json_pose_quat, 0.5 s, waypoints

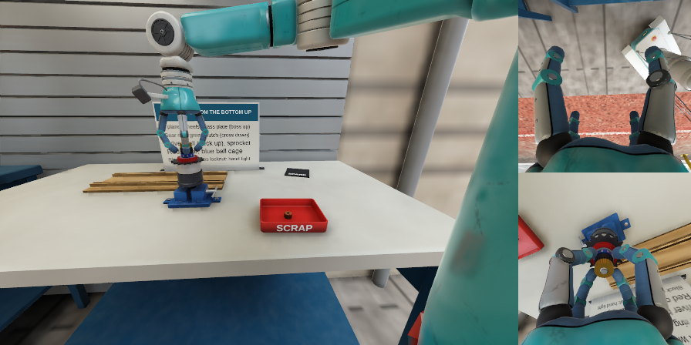R 552 -238 144, 0 1 -100, 92 -38 0, 35, tips 0 -24 123, 24 0 123, 0 24 123, -24 0 123. L 471 249 131, 0 0 -100, 0 -100 0, 126, tips 0 73 123, 73 0 123, 0 -73 123, -73 0 123. Base. Head -46 18. Camera 142 -67 216, 66 -68 -32, -72 -70 0
{"right": {"position": [0.552, -0.238, 0.144], "rotation": [0.003, -0.832, -0.555, -0.002], "gripper": 0.035, "thumb": [0.000, -0.024, 0.123], "index": [0.024, 0.000, 0.123], "middle": [0.000, 0.024, 0.123], "ring": [-0.024, 0.000, 0.123]}, "left": {"position": [0.471, 0.249, 0.131], "rotation": [0.000, 1.000, 0.000, -0.001], "gripper": 0.126, "thumb": [0.000, 0.073, 0.123], "index": [0.073, 0.000, 0.123], "middle": [0.000, -0.073, 0.123], "ring": [-0.073, 0.000, 0.123]}, "base": [0.000, 0.000, 0.000], "head": [-0.798, 0.320]}

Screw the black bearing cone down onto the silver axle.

{"right": {"rotation": [0.000, -0.411, -0.912, -0.002]}, "left": {"position": [0.471, 0.249, 0.130]}}
